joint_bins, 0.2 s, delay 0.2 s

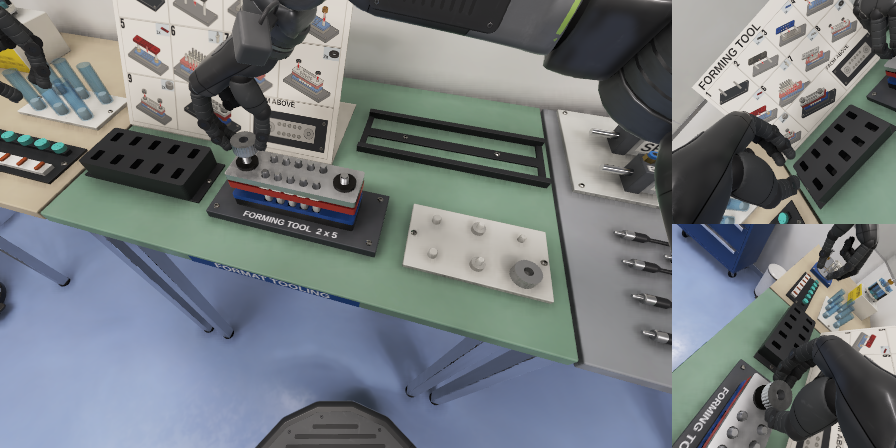R joints 118 10 -92 81 112 -57 -9, 494 128 123, 0 0 -100, 20 98 0, 29, tips 15 21 124, 24 64 125, 6 64 125, -10 42 56, -22 42 51. L joints 126 73 -91 89 107 -73 -14, 530 392 181, 7 -4 -100, -84 53 -8, 18, tips 15 -30 125, 24 -63 126, 6 -63 125, -10 -40 66, -21 -39 60. Torso joints 176. Camera 160 2 396, 58 -1 -82, 0 -100 0

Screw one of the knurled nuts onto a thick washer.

127 128 128 128 127 129 128 37 128 128 128 128 128 128 128 128 128 128 128 128 128 128 128 128 128 128 128 128 128 128 48 128 128 128 128 128 128 128 128 128 128 128 128 128 128 128 128
